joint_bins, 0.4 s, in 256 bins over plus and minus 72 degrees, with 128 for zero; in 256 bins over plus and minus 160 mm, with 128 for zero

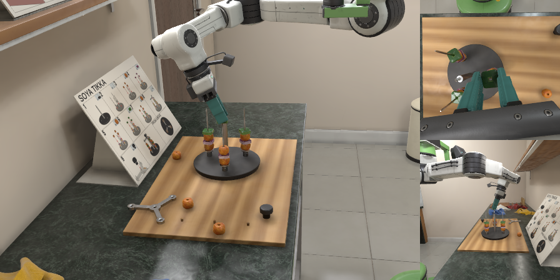R joints 30 90 -99 91 -72 96 -130, 719 133 1012, -39 -8 -92, -19 98 0, 27. Torso joints 452. Base. Camera 475 1347 1494, 20 -89 -41, -98 -20 -6

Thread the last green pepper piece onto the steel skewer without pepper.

127 121 122 125 121 122 125 67 128 128 128 128
